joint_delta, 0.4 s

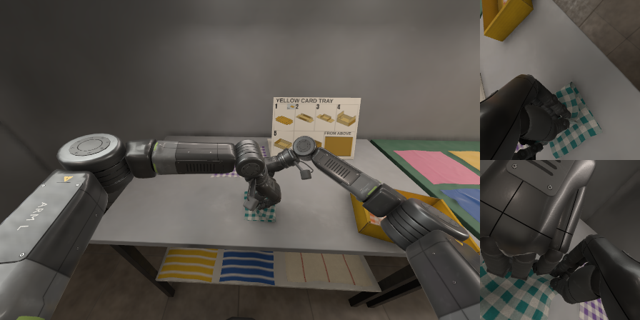R joints 73 30 -65 74 112 -66 -59, 535 -39 901, -1 28 -96, -2 96 28, 0, tips 15 40 124, 22 51 126, 5 50 125, -12 47 122, -28 49 109. L joints 99 15 -97 96 86 -62 -11, 449 -49 901, 20 29 -94, -2 96 29, 0, tips 14 -40 125, 22 -50 126, 4 -49 127, -13 -47 121, -27 -49 109. Torso joints 253. Base. Head 2 34. Camera 120 2 1354, 78 3 -62, 4 -100 0

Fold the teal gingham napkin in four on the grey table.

R469487516484515518466500t504534481i497476488m500490494r500500500l500501500 L497497484495494484495501t506462479i495523488m501512493r500500500l500500500 E499500
